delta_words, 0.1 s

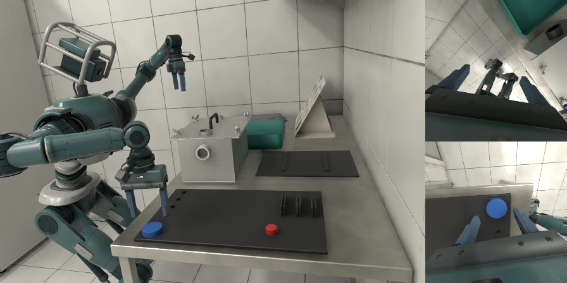R -206 391 770, 0 100 0, -99 0 10, 74. L -172 161 1542, 0 100 0, 37 0 -93, 110. Base. Camera 464, -3 27 96, 99 10 0

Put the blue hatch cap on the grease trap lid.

R right 1 away 1 tipaway 0 L right 1 down 1 away 1 tipaway 0 B500501500
